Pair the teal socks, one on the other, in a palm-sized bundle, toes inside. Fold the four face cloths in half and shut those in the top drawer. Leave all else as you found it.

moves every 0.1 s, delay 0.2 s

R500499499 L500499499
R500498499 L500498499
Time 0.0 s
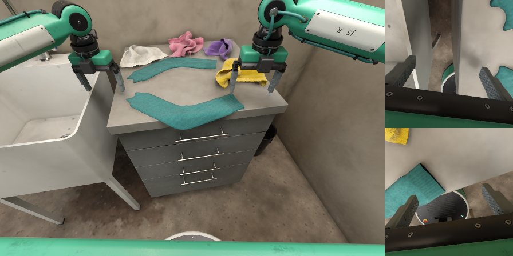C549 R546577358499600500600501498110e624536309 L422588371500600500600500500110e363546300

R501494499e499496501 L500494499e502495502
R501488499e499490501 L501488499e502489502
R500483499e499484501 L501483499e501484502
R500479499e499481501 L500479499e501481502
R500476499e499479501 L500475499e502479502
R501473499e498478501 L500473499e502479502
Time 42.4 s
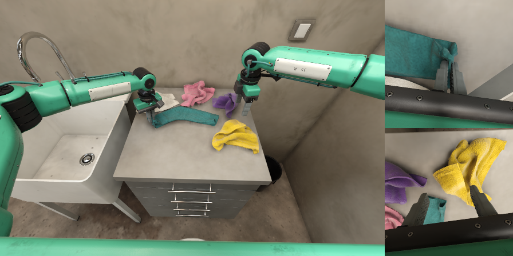C549 R551614378500600500512500401071e618547315 L450640385495600496418493443006e389566321

L511491506496501507500e530493514
L510490506496500506500
L510490506496500506500
L509491505496500506500
L506494502
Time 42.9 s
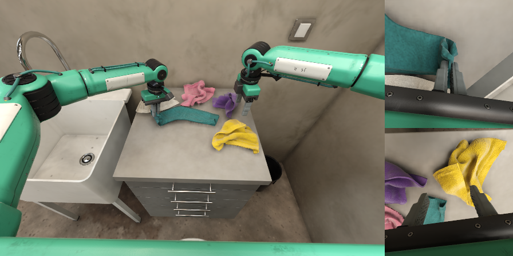C549 R551614378500600500512500401071e618547315 L455635388483598488420480444006e401562327

L502497500499500502500
hold
hold
hold
hold
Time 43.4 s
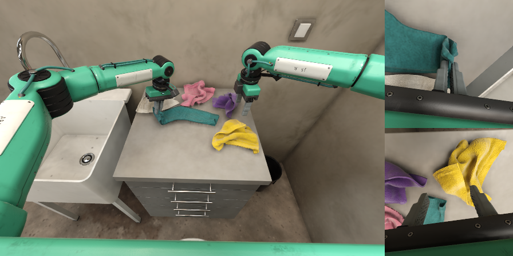C549 R551614378500600500512500401071e618547315 L458633389478596485421474445006e408561329

L499500499
L498500499
hold
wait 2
L506501503501501503500
R500499499 L512502507503501506500
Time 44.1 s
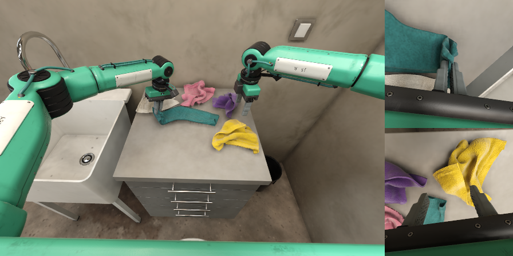C549 R551614378500600500512500401071e618547315 L457633389479597485421474445006e408561329

L516503509504501508500
L515502509504501508500
L512504506503501507500
L508507504502501505500
L506508504502500504500
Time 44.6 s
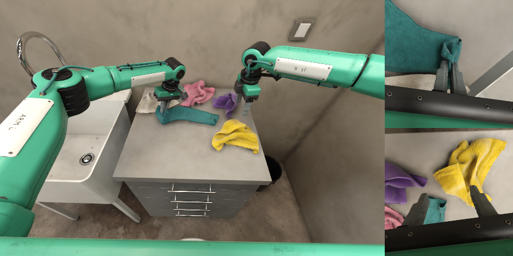C549 R551614378500600500512500401071e618547315 L464635394467594490423468445006e418562332

L506508504502500503500
L507509504501501503500
L506508503501501503500
L504504501
L501500500501500501500
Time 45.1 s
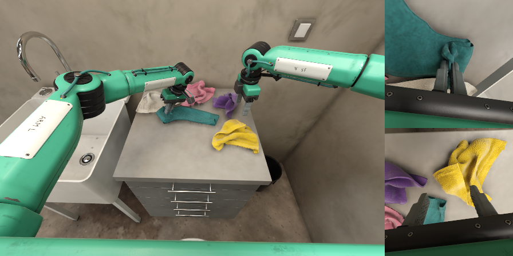C549 R551614378500600500512500401071e618547315 L468640397461592493425464445006e428565333

hold
L499499498
L499499498500500500510
L500499500500500500504
L502498501500500500503
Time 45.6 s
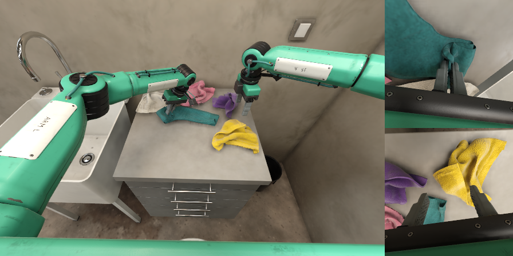C549 R551614378500600500512500401071e618547315 L469641397460591494425463444007e430566333

L503498501
L503498501500500500509
L502498501
L503497501
L505495502
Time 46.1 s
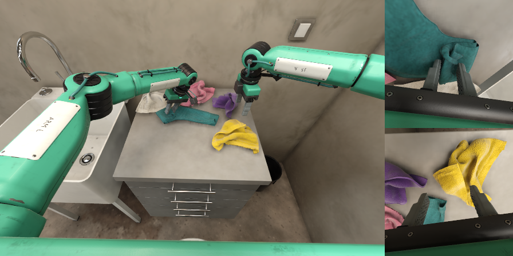C549 R551614378500600500512500401071e618547315 L470640398460591494425463444028e433566333

L508493504500500500504
L508493505
L507492504501500499509
L501489500501500493500e491491500
L495484496502500487509e469488501
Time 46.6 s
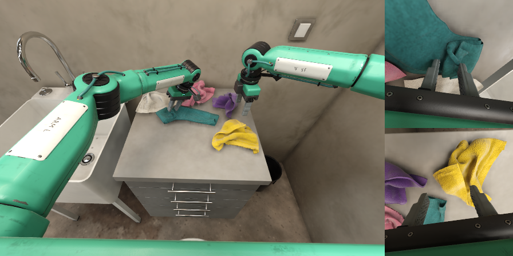C549 R551614378500600500512500401071e618547315 L474638401460591494426463444040e438566333

L490482494503500484500e455491498
L489484493502500484505e456495495
L485490490502500485500
L481498486502499487505
L479502483501499488500
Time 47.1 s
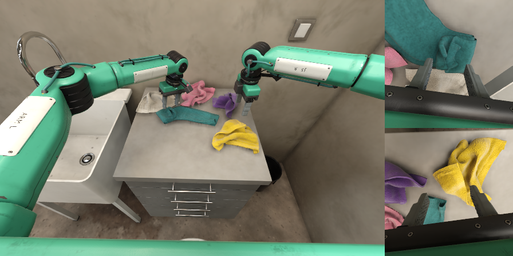C549 R551614378500600500512500401071e618547315 L471631399483598498419484444055e421560332

L480502484501500489500
L487500491501500493500
L495500496
hold
hold
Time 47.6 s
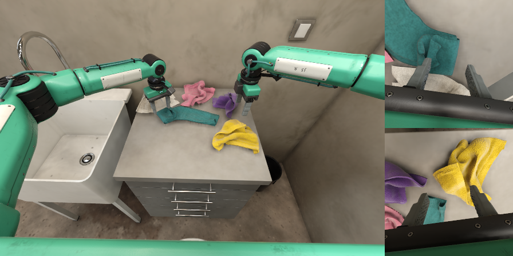C549 R551614378500600500512500401071e619547315 L463631393500600501418500443060e399562326

R500499498
R499499496 L499499497 B502500500
R499499494 L499499494 B504500500
R500499492 L500499492 B507500500
R500499489 L500500489 B510500500
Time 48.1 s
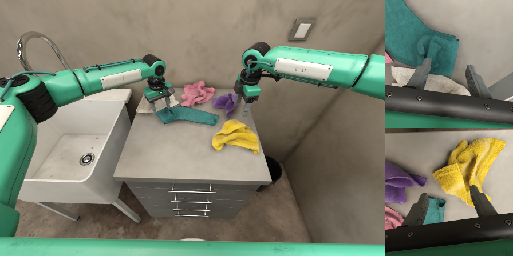C549 R551614378500600500512500401071e618547315 L463631393500600500418500443060e398563326

R500499487 L500499487 B512500499
R500499486 L499499485 B513500499
R500499484 L499499484e493498497 B514500500
R499499483e504499496 L499499484e496497497 B515500500
R500499485e505497496 L500499485 B514500500
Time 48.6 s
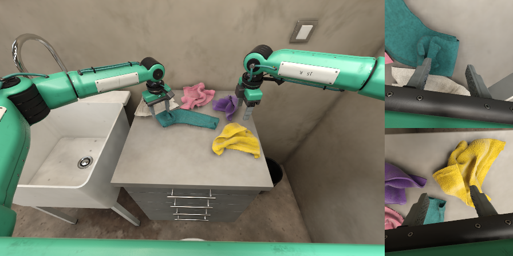C549 R551614371500600500512500401071e621547312 L462631386500600500418500443060e394563323

R500499487 L500499486 B513500499
R499499487 L500499487 B511500500
R500498489 L500498490 B509500500
R500499493 L499499493 B506500500
R500499495 L499499495
